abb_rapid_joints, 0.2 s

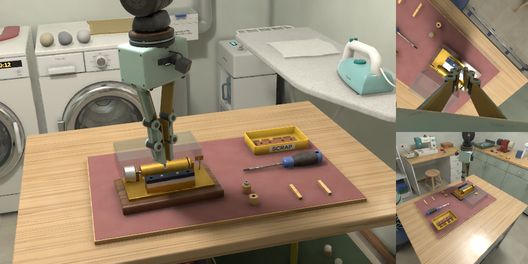R joints 37 37 102 -1 42 -162, 639 -459 140, -2 1 -100, 81 58 -1, 9. Torso joints 145. Camera 755 580 652, -17 -90 -41, -98 20 -3
MoveAbsJ [36.8,37.1,102.1,-0.7,42.0,-162.0], vmax, fine, tool0;
g_MoveTo 9.3;
Set_torso [145.3];

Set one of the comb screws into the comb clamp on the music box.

MoveAbsJ [36.3,38.8,99.6,-0.1,41.9,-170.0], vmax, fine, tool0;
g_MoveTo 0.0;
